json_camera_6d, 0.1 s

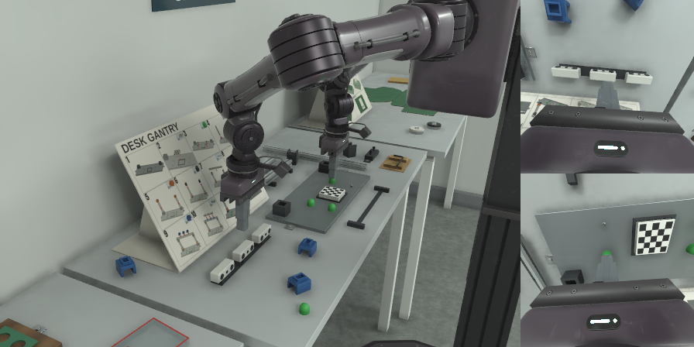R 215 0 1501, -3 92 39, -46 34 -82, 0. L -38 109 1097, -2 92 40, -45 34 -82, 0. Base. Camera 1399, 2 -92 -39
{"right": {"position": [0.215, 0.000, 1.501], "rotation": [0.890, 0.198, -0.411, -0.456, 0.335, -0.825], "gripper": 0.000}, "left": {"position": [-0.038, 0.109, 1.097], "rotation": [0.891, 0.197, -0.408, -0.453, 0.343, -0.823], "gripper": 0.000}, "base": [0.000, 0.000, 0.000]}

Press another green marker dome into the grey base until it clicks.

{"right": {"position": [0.215, 0.013, 1.506], "rotation": [0.890, 0.197, -0.411, -0.455, 0.335, -0.825], "gripper": 0.000}, "left": {"position": [-0.038, 0.110, 1.097], "rotation": [0.891, 0.196, -0.409, -0.453, 0.343, -0.823], "gripper": 0.000}, "base": [0.000, 0.000, 0.000]}
